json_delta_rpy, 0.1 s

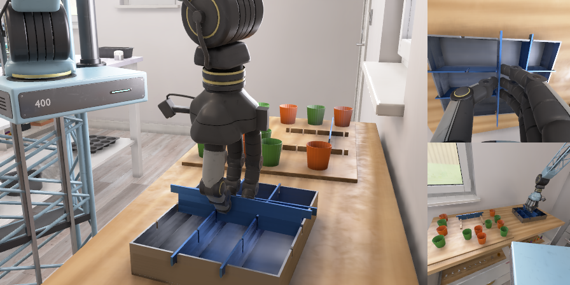R 685 -8 77, -6 10 -99, -36 93 11, 0, tips 0 -11 175, 30 8 178, 0 8 178, -30 9 177. Camera 1111 -466 356, -67 68 -29, 71 70 0

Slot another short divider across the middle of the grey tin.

{"arm": {"position": {"x": 0.0, "y": -0.2, "z": -4.6}}}
